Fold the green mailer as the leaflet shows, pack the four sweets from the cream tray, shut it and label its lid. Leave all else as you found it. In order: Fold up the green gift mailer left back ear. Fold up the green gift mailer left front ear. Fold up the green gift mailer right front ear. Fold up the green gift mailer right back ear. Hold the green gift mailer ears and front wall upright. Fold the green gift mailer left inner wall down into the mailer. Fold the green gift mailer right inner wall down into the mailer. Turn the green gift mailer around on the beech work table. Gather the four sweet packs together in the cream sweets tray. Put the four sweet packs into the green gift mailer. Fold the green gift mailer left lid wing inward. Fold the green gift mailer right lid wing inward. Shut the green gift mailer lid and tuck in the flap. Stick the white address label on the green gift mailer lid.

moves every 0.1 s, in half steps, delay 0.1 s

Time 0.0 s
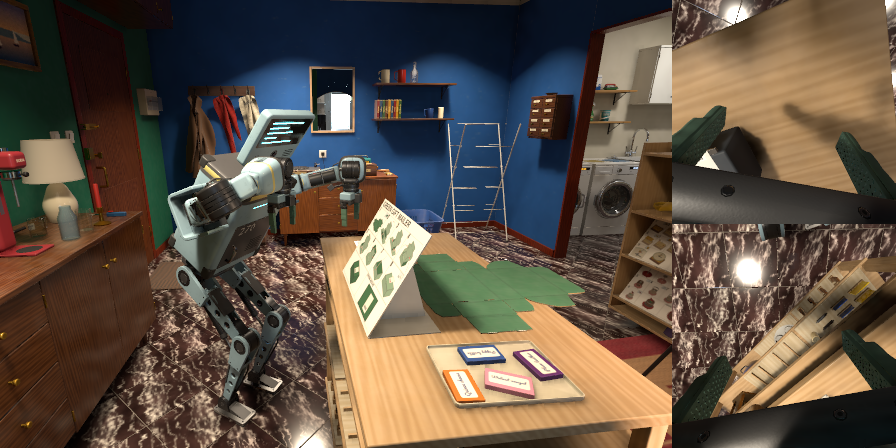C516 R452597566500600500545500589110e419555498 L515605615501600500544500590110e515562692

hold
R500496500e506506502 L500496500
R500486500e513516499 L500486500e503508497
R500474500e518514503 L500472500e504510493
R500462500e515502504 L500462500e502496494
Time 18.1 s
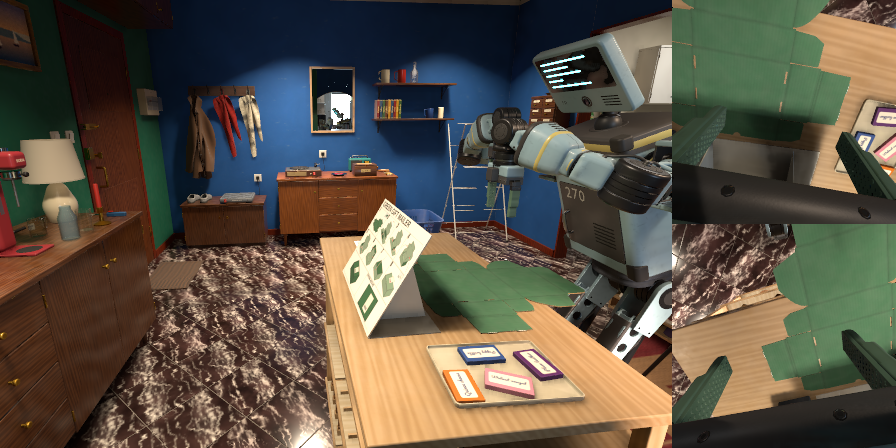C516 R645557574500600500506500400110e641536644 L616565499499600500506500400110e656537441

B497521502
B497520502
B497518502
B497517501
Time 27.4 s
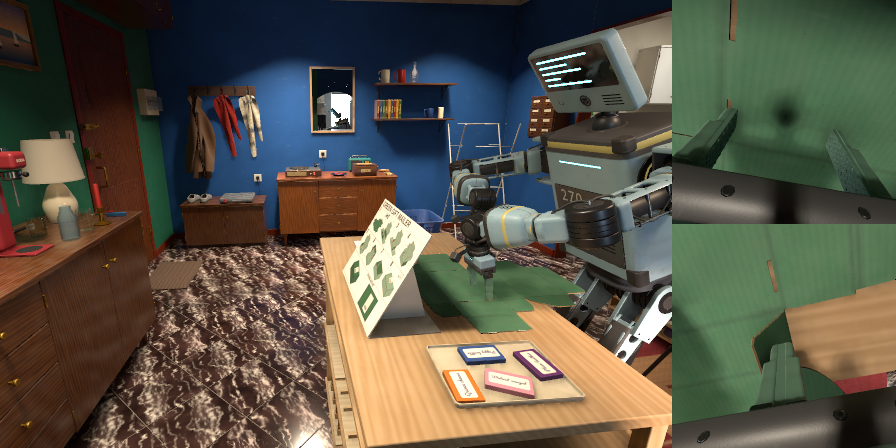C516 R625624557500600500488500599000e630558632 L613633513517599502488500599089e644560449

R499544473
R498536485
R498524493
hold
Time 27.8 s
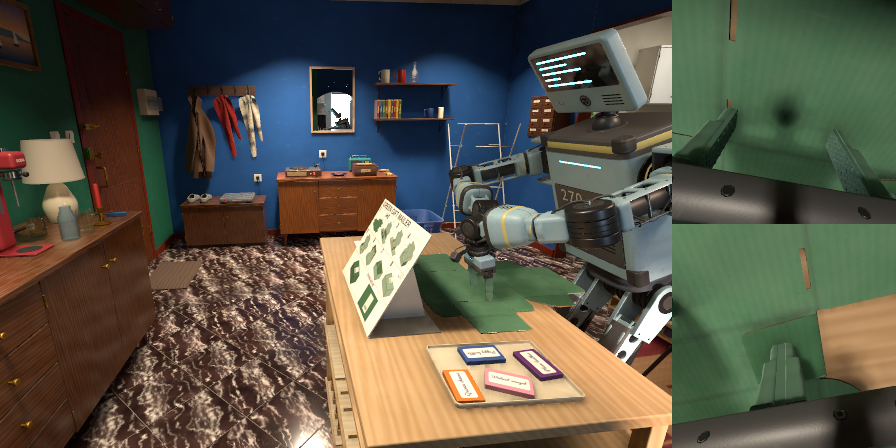C516 R626632550500600500488500599000e629563626 L613633513517599502488500599089e644560449

R493506502
R473480515
R446454530e497460526
R426458541
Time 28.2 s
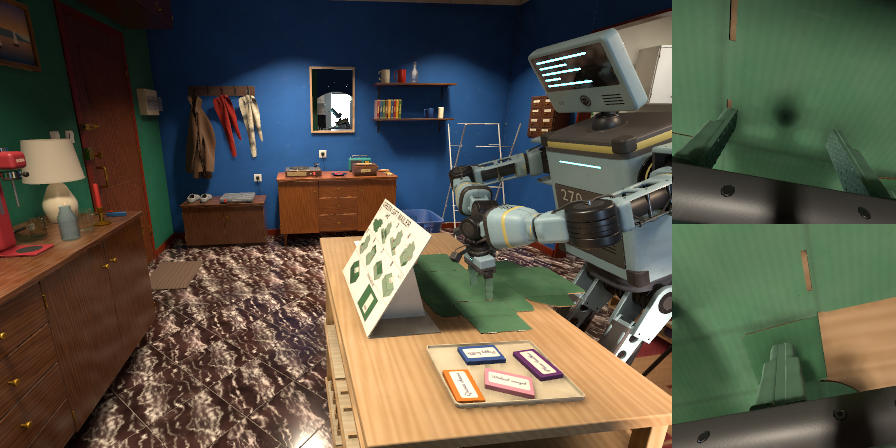C516 R624631551500600500488500599000e629562627 L613633513516599502488500599089e644560449

R414478548
R409492549
R408500547
R405512542
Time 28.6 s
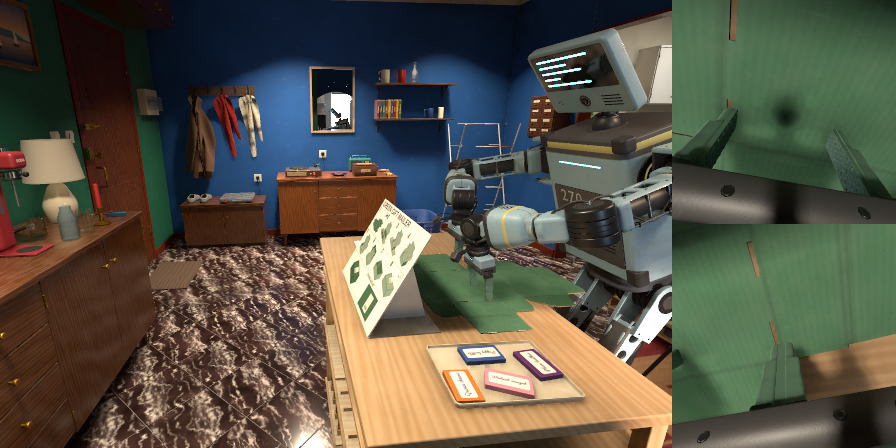C516 R604624562500600500488500599000e630556634 L613633513517599502488500599089e644560449

R404524537
R405528535
R405528535
R405528535
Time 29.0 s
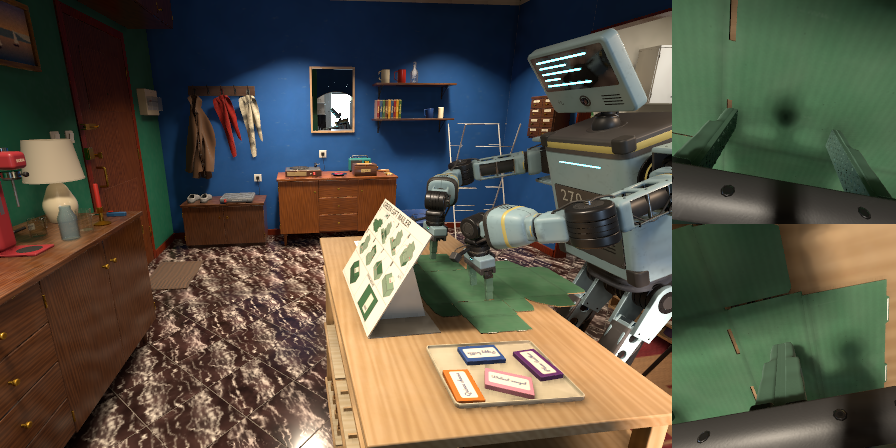C516 R587628570501600500488500599000e629557631 L613633513517599502488500599089e644560449

R412528531
R445528518
R481526501
R497516482
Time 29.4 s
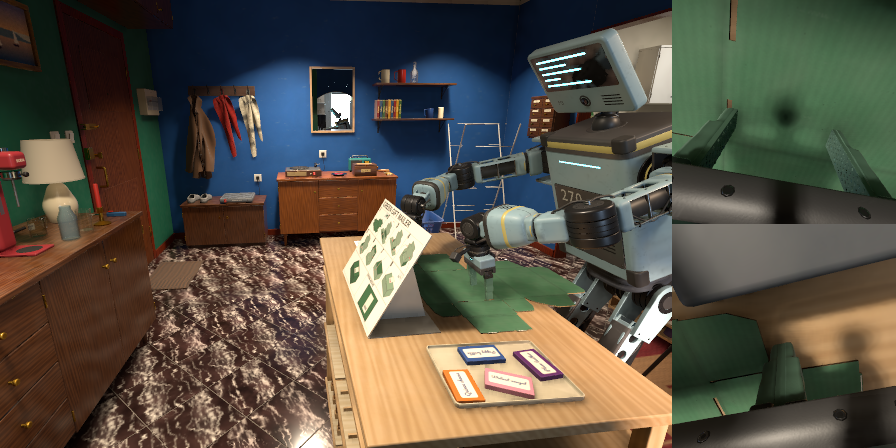C516 R570634577501600500488501599000e627560622 L613633513517599502488500599089e644560449

R498506477
R499500481
R498494491
R499484489
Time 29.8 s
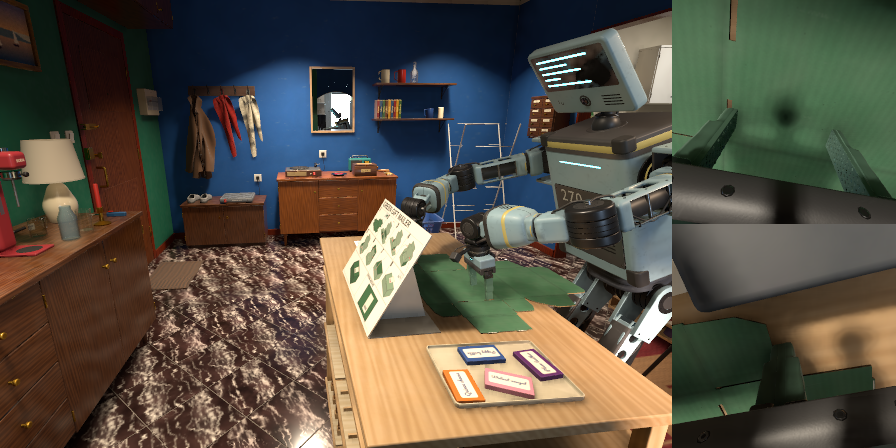C516 R570634574500600500489500599000e627560621 L613633513517599502488500599089e644560449

R499476487
R500470484
R500468479
R501470475
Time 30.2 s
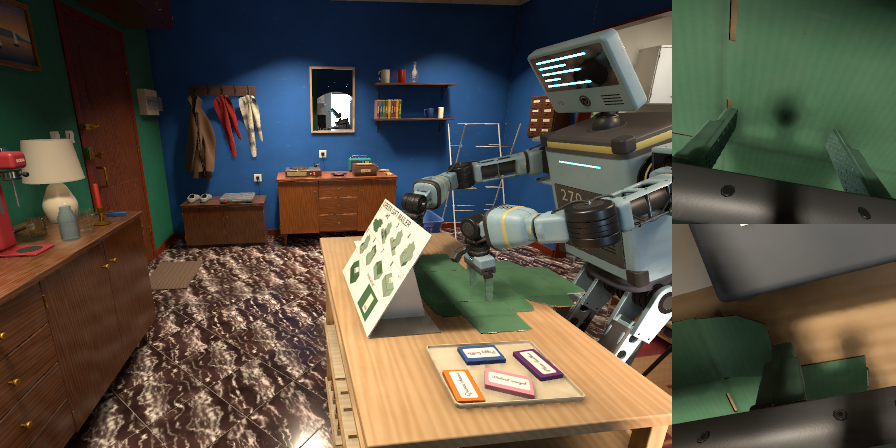C516 R570628573500600501489499599000e626557621 L613633513517599502488500599089e644560449

R501474473
R502478471
R502484469
R502492469
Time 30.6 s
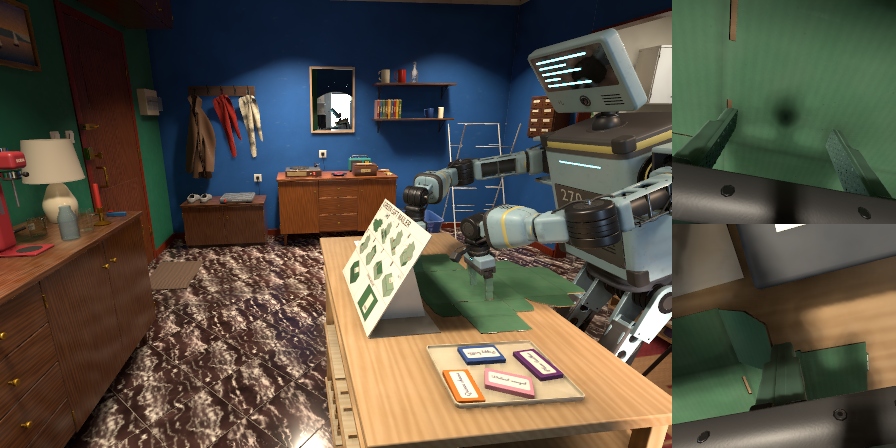C516 R571622569500600501489499599000e625554620 L613633513517599502488500599089e644560449

R503500468e495492482
R503510459
R501512452
R505514445
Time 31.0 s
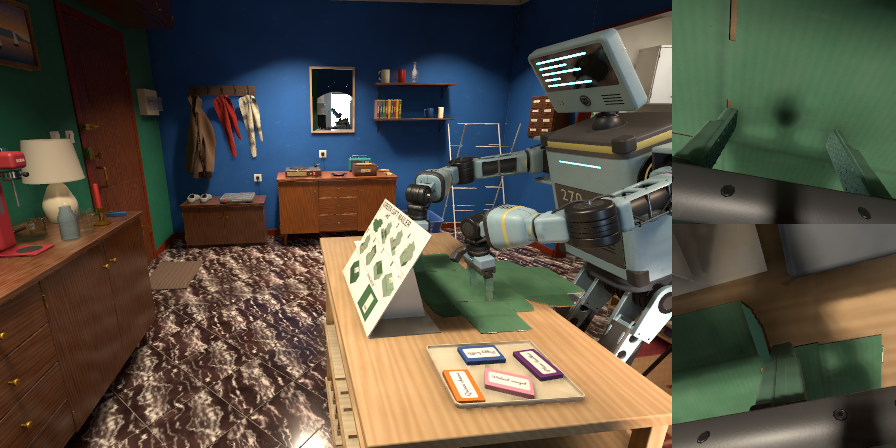C516 R572621561500600500488500599000e624553614 L613633513517599502488500599089e644560449

R504510441
R504520443
R502532449
R501542461
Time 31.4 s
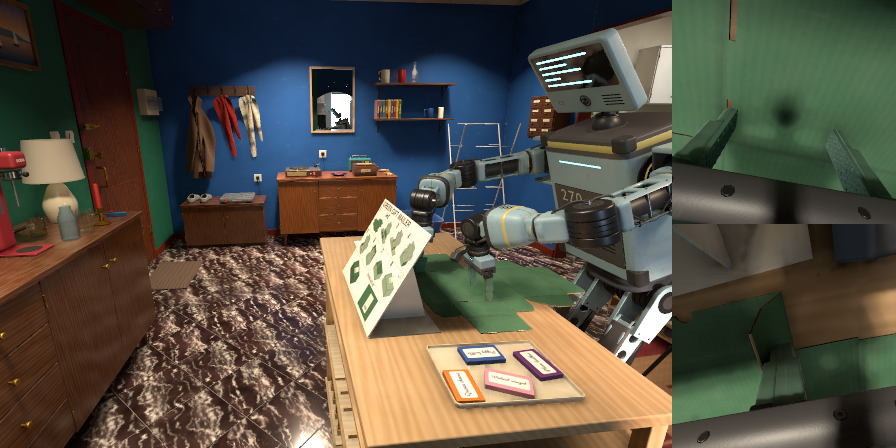C516 R573625549500600500488500599000e624556603 L613633513517599502488500599089e644560449

R499544473
R498538485
R498526493
R496514499
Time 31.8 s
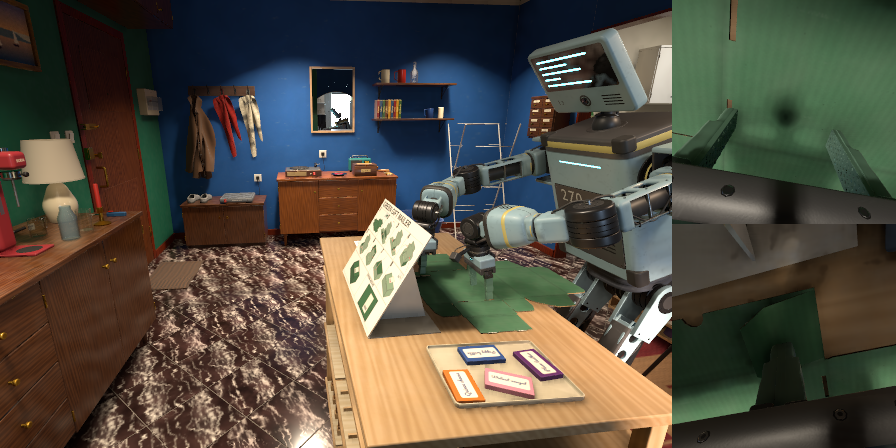C516 R574632544500600500488500599000e625560598 L613633513517599502488500599089e644560449

hold
hold
R510478501501500498510 L496496478501500498477
R527450499502500494523 L486464453500500500460
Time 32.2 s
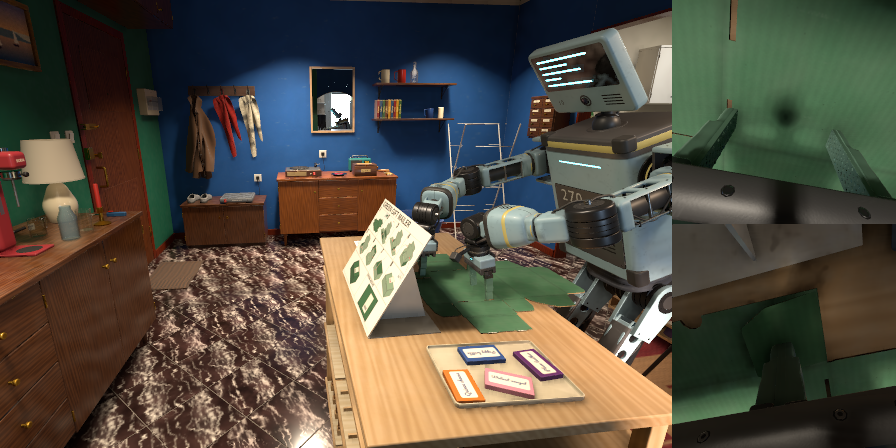C516 R574632544500600500488500599000e625560598 L613633513516599502488500599089e644560449

R549452497502500486500 L468450435501500504466
R571478493502500480540 L457464430502500507464
R570504495502500480540 L443488428500500508500e510480472
R555514497502500484540 L431498427499500510477
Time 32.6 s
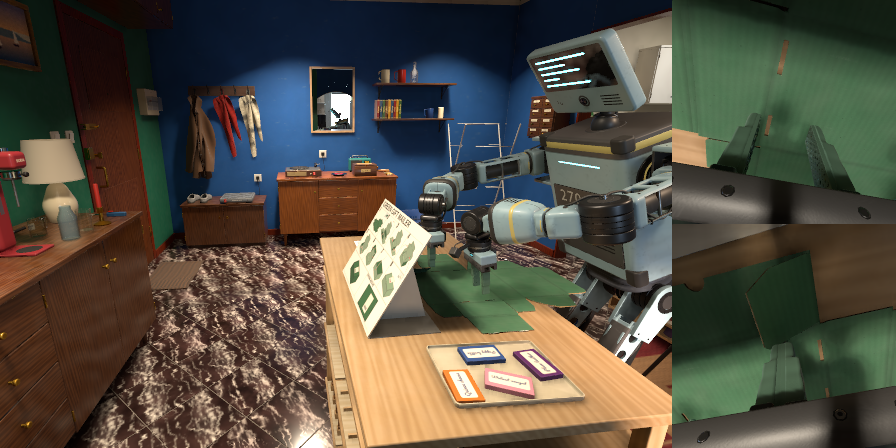C516 R584624543509600501489500599000e624556603 L607625500514599502488499599039e647555440

R539522501501500488540 L428502424499500512500
R527528501500500494540 L429502422499500512482
R521530500501500498540 L430502424499500512500
R516530500500500500539 L435508430497500512500
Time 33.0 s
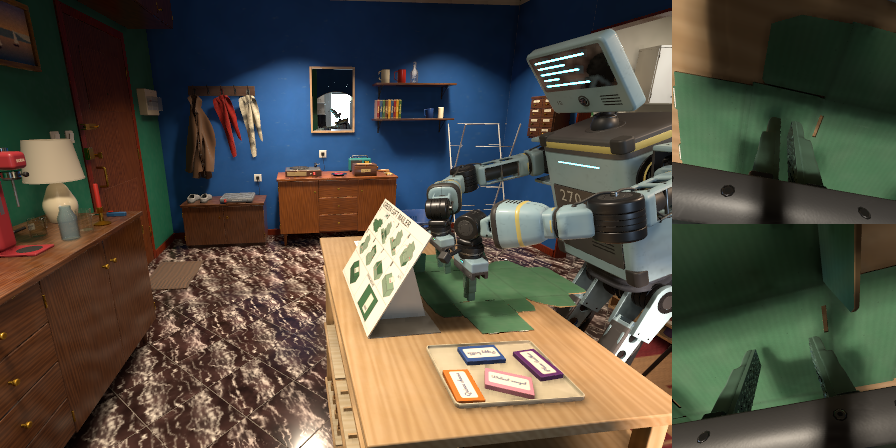C516 R593628543517598501489501599056e624559605 L592624483506600502488499599002e648552436

R508530500 L454530450498500508500
R504530501 L476552475
R502528499 L491550493
R502532501 L496532505
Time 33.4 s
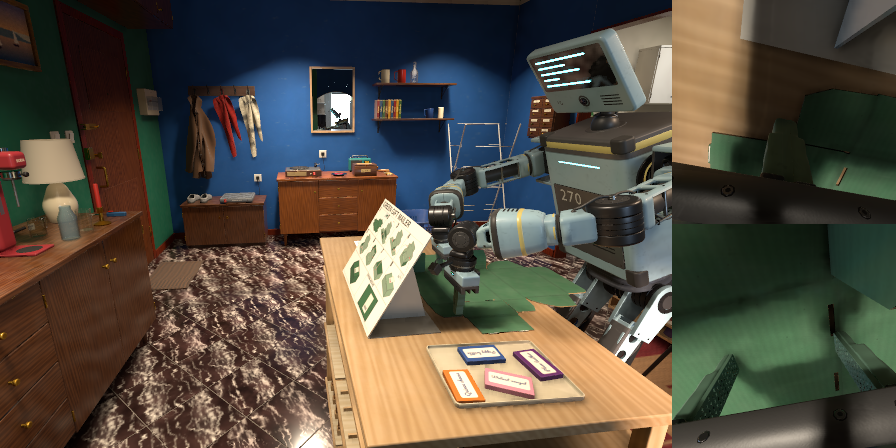C516 R595633543517599502489500599096e625562605 L581630472500600501488499599000e648555438

R502534501 L497516518
L495506524
L495498517
L494492513
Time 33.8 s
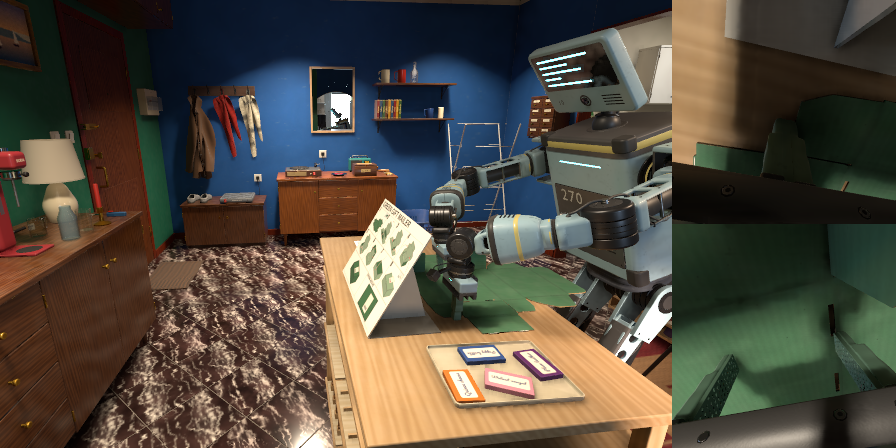C516 R595634543516599502489499599096e625562605 L581634474500600499488501599000e647557441

L494482515
L495474517
L494468521
L493466523
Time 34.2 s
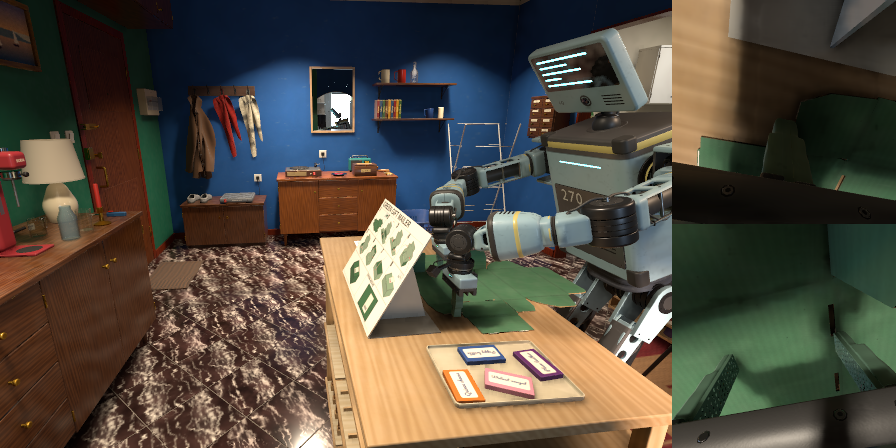C516 R595634543516599502489499599096e625562605 L581629474500600499488501599000e647555440

L492468527
L493472531
L493478533
L493482533
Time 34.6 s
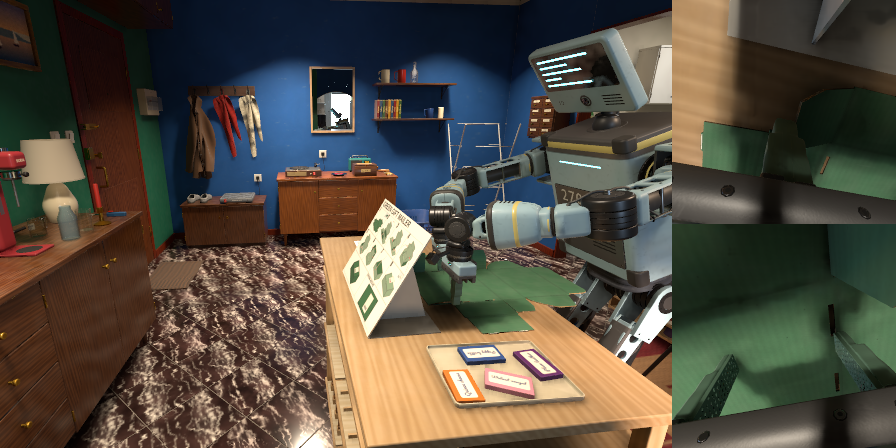C516 R595634543516599502489499599096e625562605 L581622478500600499488501599000e646552441

L493490533
L492500535
L492512542
L491514545
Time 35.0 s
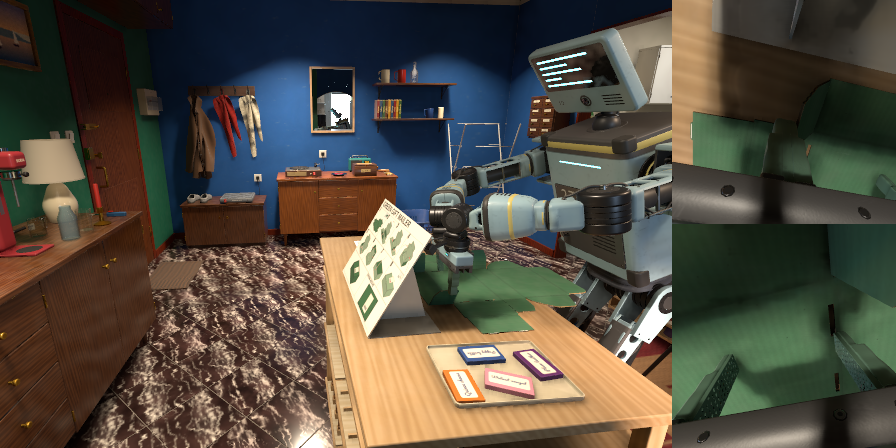C516 R595634543516599502489500599096e625562605 L580619483500600500488500599000e644551444

R502534501 L489510553
L489508559
L490518557
L490530551
